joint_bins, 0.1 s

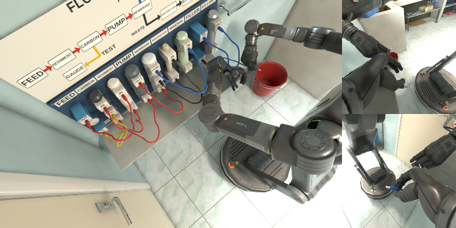R joints 52 23 -54 56 -89 105 103, 410 -175 22, -41 -17 -90, -38 93 0, 7, tips 15 35 124, 24 58 126, 6 57 125, -10 43 55, -22 42 51. L joints 61 17 -80 69 -72 70 136, 385 -21 39, -44 2 -90, 4 100 0, 24, tips 15 -27 124, 24 -66 126, 6 -66 125, -10 -40 66, -21 -39 60. Torso joints 379. Base. Camera 151 533 972, 35 -15 -92, -63 -77 -11

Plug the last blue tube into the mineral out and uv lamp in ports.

128 128 128 128 128 128 128 0 128 128 128 128 128 128 128 128 128 128 128 128 128 128 128 128 129 128 129 128 128 128 65 128 128 128 128 128 128 128 128 128 128 128 128 128 128 128 128 128 128 128
